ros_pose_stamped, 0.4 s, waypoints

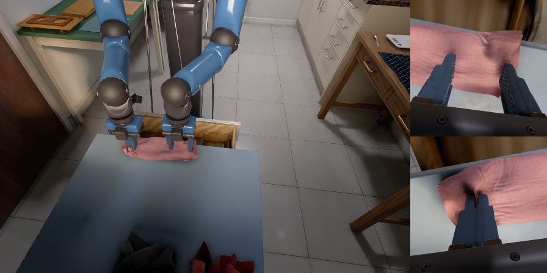R 461 -81 136, 1 0 -100, 0 100 0, 3. L 451 85 147, 0 0 -100, 0 100 0, 56. Base. Camera 892 199 727, -65 -5 -76, -11 99 3
right_pose: {position: {x: 0.4615, y: -0.0805, z: 0.1356}, orientation: {x: -0.002, y: 1.000, z: 0.001, w: 0.003}}
right_gripper: {position: 0.0030}
left_pose: {position: {x: 0.4514, y: 0.0847, z: 0.1466}, orientation: {x: 0.002, y: -1.000, z: -0.002, w: 0.001}}
left_gripper: {position: 0.0563}
base: {forward: 0.0000, left: 0.0000, turn_left: 0.000}

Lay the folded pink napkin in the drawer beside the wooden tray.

right_pose: {position: {x: 0.4613, y: -0.0806, z: 0.1353}, orientation: {x: -0.002, y: 1.000, z: 0.001, w: 0.003}}
right_gripper: {position: 0.0034}
left_pose: {position: {x: 0.4461, y: 0.0826, z: 0.1344}, orientation: {x: 0.002, y: -1.000, z: -0.002, w: -0.001}}
